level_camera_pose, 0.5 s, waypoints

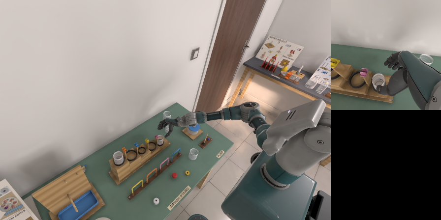R 58 891 718, -46 83 -32, -57 -1 82, 61, tips 15 9 124, 21 85 126, 4 85 125, -12 86 122, -28 87 109. Base. Camera 1005, 6 69 72, 100 -8 0
R514723429454583468443499582061t500500500i500500500m500500500r500500500l500500500 B500500500

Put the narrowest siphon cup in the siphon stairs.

R527723448444583498497500600062t500499500l500501500
